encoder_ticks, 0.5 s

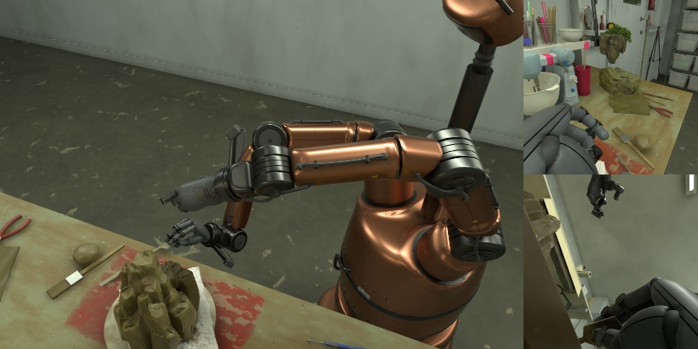R joints 22 74 14 84 -46 -99 -13, 659 -138 914, 96 27 8, -6 -6 100, 0, tips 13 36 104, 18 46 105, 5 45 105, -8 36 47. L joints -25 30 -9 73 12 29 32, 623 -28 1179, 15 -75 -64, -98 -20 0, 26, tips 14 -13 90, 13 -66 91, 5 -37 62, -8 -34 55. Torso joints 24. Camera 709 615 1790, -27 -69 -67, -93 37 -1
2294,2888,2210,3003,1521,926,1898,0,13,36,104,18,46,105,5,45,105,-8,36,47,1758,2385,1945,2873,2179,2378,2416,26,14,-13,90,13,-66,91,5,-37,62,-8,-34,55,24

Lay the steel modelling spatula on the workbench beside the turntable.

2296,2905,2206,2987,1517,923,1903,1,17,63,89,16,27,95,4,33,98,-8,35,47,1758,2385,1945,2873,2179,2378,2416,26,14,-12,91,13,-66,91,5,-36,63,-8,-34,56,24
